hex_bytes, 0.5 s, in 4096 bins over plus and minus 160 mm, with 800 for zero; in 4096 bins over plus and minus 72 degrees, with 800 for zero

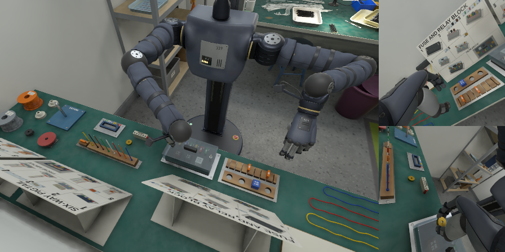R -92 705 467, -1 100 0, -39 0 92, 16, tips 11 29 124, 23 57 124, 7 64 126, -10 43 56, -22 42 51. L 319 586 360, 0 100 0, 37 0 93, 34, tips 15 -22 124, 24 -71 126, 6 -71 125, -10 -41 66, -21 -39 59. Base. Camera 796, -1 79 62, 100 2 0

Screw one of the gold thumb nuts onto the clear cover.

8058067FE7F9806818F987D871286881183281480C8A3859800800800800800800800800800800800800A29800800800800800800800800800800800800800800800800800800
